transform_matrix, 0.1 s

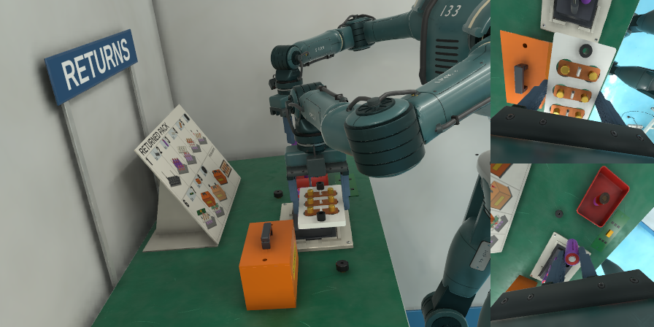R 440 -249 182, 1 -1 -100, -71 -71 0, 25. L 386 129 158, 0 -1 -100, -100 1 0, 84. Base. Camera 366 1053 593, 16 -93 -34, -98 -11 -15
right matrix: 0.706 -0.708 0.007 0.440 -0.708 -0.706 -0.011 -0.249 0.013 0.002 -1.000 0.182; gripper: 0.025
left matrix: -0.010 -1.000 0.002 0.386 -1.000 0.010 -0.007 0.129 0.007 -0.002 -1.000 0.158; gripper: 0.084
base: 0.000 0.000 0.000

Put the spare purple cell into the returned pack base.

right matrix: 0.700 -0.714 0.007 0.421 -0.714 -0.700 -0.011 -0.202 0.013 0.002 -1.000 0.196; gripper: 0.017
left matrix: -0.010 -1.000 0.003 0.386 -1.000 0.010 -0.007 0.129 0.007 -0.003 -1.000 0.159; gripper: 0.074
